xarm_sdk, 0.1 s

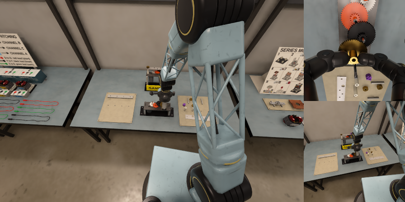R 542 218 998, 6 -1 -100, 99 12 6, 13, tips 0 -20 157, 30 96 176, 0 15 160, -30 94 176. Base. Camera 11 216 1790, 56 10 -82, 17 -99 0
arm.set_servo_cartesian([541.6, 217.6, 997.6, 176.5, 0.9, 96.9])
arm.set_gripper_position(70)
arm.move_thumb(0.0, -20.5, 156.9)
arm.move_index(30.3, 95.6, 175.9)
arm.move_middle(0.0, 15.4, 159.7)
arm.move_ring(-30.3, 94.2, 176.3)
base.move(0.0, 0.0, 0.0)

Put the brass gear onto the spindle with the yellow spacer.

arm.set_servo_cartesian([541.7, 217.8, 1003.5, 176.5, 0.9, 96.9])
arm.set_gripper_position(117)
arm.move_thumb(0.0, -25.0, 157.3)
arm.move_index(30.3, 95.3, 176.0)
arm.move_middle(0.0, 19.1, 159.1)
arm.move_ring(-30.3, 94.2, 176.4)
